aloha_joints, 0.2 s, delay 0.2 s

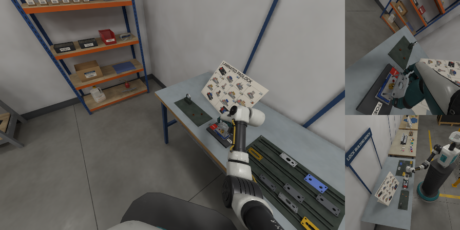R joints 34 -3 77 17 -77 -51, 612 -155 85, 16 -14 -98, 66 76 0, 48, tips 15 4 124, 15 89 126, 7 45 63, -10 42 56, -22 41 51. Torso joints 441. Base. Camera 70 18 691, 66 18 -73, 26 -96 0
[0.590, -0.059, 1.341, 0.297, -1.347, -0.890, 0.50, 0.015, 0.004, 0.124, 0.015, 0.089, 0.126, 0.007, 0.045, 0.063, -0.010, 0.042, 0.056, -0.022, 0.041, 0.051, 0.441, 0.000, 0.000, 0.000]

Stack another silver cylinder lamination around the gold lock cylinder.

[0.577, -0.061, 1.326, 0.293, -1.311, -0.905, 0.35, 0.016, 0.022, 0.125, 0.016, 0.072, 0.125, 0.007, 0.045, 0.063, -0.011, 0.043, 0.056, -0.021, 0.041, 0.051, 0.441, 0.000, 0.000, 0.000]
